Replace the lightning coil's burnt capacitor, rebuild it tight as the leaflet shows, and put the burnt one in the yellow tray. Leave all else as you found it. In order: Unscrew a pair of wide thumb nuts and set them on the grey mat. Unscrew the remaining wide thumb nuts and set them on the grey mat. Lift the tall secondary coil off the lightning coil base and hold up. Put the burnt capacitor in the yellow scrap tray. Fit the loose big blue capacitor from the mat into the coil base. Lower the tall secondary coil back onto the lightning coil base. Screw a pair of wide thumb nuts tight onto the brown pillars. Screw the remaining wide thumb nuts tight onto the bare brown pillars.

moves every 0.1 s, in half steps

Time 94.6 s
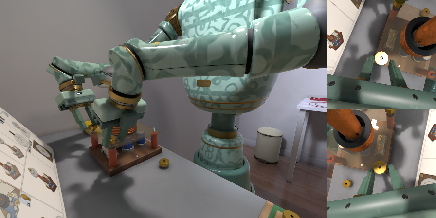C513 R436542369542588480456500410034e458489436 L464543341465588531567500574034e551486302

R540500482 L470500533
R529500496 L475500514
R507500515 L493500493
R477500523 L517498473
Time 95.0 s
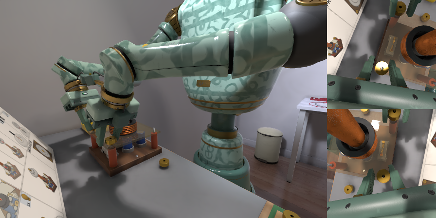C513 R441543368542588479456500410034e459491439 L459543344466588532567500574034e547486306

R464498523 L532498471
R471498509 L526498487
R493498493 L510498510
R524500480 L485500531
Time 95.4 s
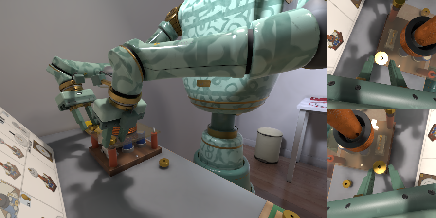C513 R436542369542588480456500410034e458489437 L463543342465588531567500574034e552486303

R540500482 L468500531
R529500496 L475500514
R505500513 L494498491
R477500523 L518498471
